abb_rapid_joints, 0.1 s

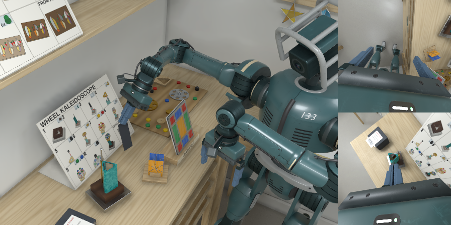R joints 106 85 -90 114 79 -77 35, 470 -417 324, 55 -5 -83, -8 -100 1, 1. L joints 103 8 -80 87 -77 102 -99, 415 -31 341, 0 0 -100, 0 -100 0, 110. Torso joints 454. Base. Camera 1119 415 1145, -58 -55 -60, -72 69 6
T_ROB_R: MoveAbsJ [106.0,85.0,-89.7,114.2,79.0,-76.6,34.6], vmax, fine, tool0;
T_ROB_R: g_MoveTo 1.4;
T_ROB_L: MoveAbsJ [103.3,8.4,-80.5,87.1,-77.2,101.9,-98.8], vmax, fine, tool0;
T_ROB_L: g_MoveTo 110.0;
Set_torso [453.6];
Set_base [0.0,0.0,0.0];

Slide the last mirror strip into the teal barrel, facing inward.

T_ROB_R: MoveAbsJ [104.6,81.5,-89.8,111.0,81.3,-73.7,29.1], vmax, fine, tool0;
T_ROB_R: g_MoveTo 0.3;
Set_base [0.0,-0.1,0.0];
